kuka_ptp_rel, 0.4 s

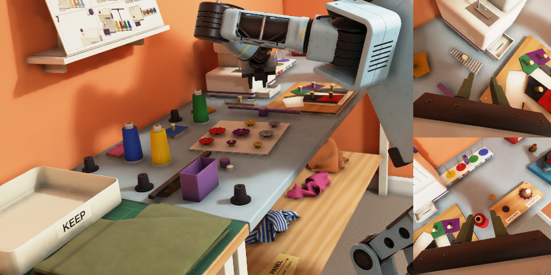R joints 107 68 -70 122 -121 75 55, 559 -327 176, 64 0 -76, 0 -100 0, 36. L joints 134 37 -119 110 -119 39 55, 584 105 88, 52 -36 -78, -57 -82 0, 36. Torso joints 374. Base. Camera -744 1214 551, 78 -52 -35, -58 -81 -10

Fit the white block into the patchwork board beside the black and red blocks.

R: PTP_REL {A1 -0.09, A2 -0.02, A3 -0.06, A4 0.06, A5 -0.11, A6 -0.02, A7 0.09}
L: PTP_REL {A1 -4.40, A2 -4.99, A3 1.88, A4 -11.80, A5 -1.89, A6 3.70, A7 7.51}
